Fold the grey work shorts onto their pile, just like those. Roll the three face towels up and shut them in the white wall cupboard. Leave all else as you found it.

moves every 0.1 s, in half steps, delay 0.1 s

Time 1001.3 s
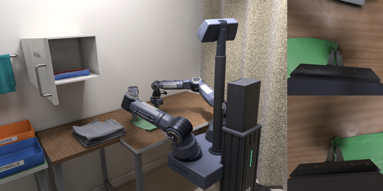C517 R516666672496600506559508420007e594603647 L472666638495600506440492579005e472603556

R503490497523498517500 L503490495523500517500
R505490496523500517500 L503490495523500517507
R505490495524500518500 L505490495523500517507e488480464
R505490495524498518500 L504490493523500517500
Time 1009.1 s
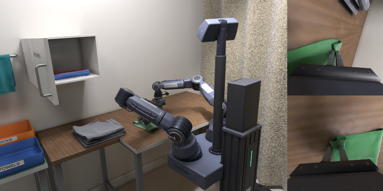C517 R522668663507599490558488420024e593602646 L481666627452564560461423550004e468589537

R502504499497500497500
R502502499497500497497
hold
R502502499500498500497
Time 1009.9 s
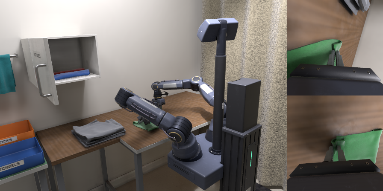C517 R522668663509599488558485420014e592603646 L481666627452564560461423550004e468589537

hold
R501502498500500500497
hold
R501502498500500500497
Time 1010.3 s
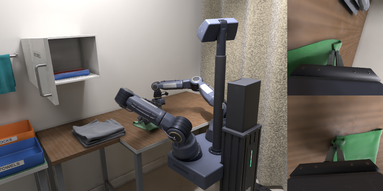C517 R522668663509599487558485420010e592603646 L481666627452564560461423550004e468589537

hold
hold
L501500498500500500512
R501502498500500500497
hold
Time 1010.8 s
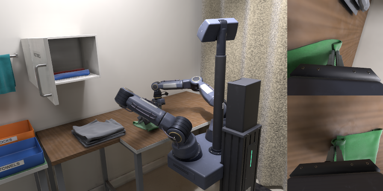C517 R522668663509599487558485420004e591603646 L481666627452564560461423550010e468589537

L500498500
hold
L499498502
R502502499502500499507 L497494503
L499494502
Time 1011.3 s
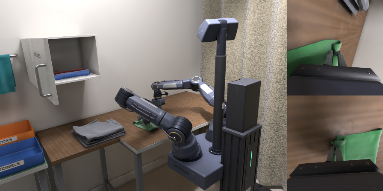C517 R522668663509599487558485420004e591603646 L481665627452564560461423550016e468589537

hold
hold
L501496498499500498500
L509492487492500494500
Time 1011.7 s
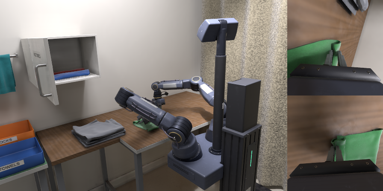C517 R522668663509599488558485420005e591603646 L480665628452564560460423551016e469589537

L518488476484500488500e507478481
L518484476479500485500e509474481
L508480485476500482500e508478485
L501474496474500480500
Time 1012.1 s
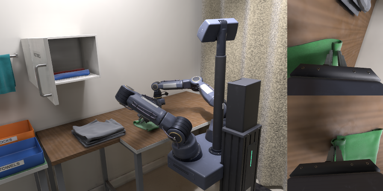C517 R522668663509599488558485420005e591603646 L483663624458574552454433558016e471583533

L500472500473500478500
L499474502473500478500
L497480505473500478511
L497490505471500479500
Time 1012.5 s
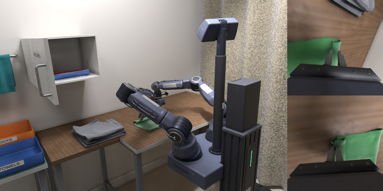C517 R522668663509599488558485420005e591603646 L482657624471588537445453569016e471583534

L495498505471500479500
L494502508473500478500
L491502511473500478500
L489500513474500480500
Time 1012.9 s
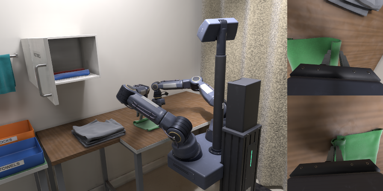C517 R522668663509599488558485420005e591603646 L481657626486597519440477576027e471588541

L488502516474500480500e505544557
L486502518472500481500e511548565
L486502518474500480500
L492500510484500488500
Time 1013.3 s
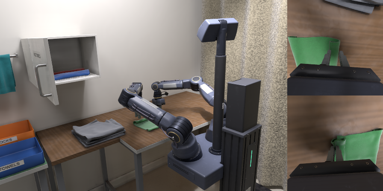C517 R522668663509599488558485420005e591603646 L478657629501600499438501579027e473597553

hold
hold
L500498500
L500498500500500500500
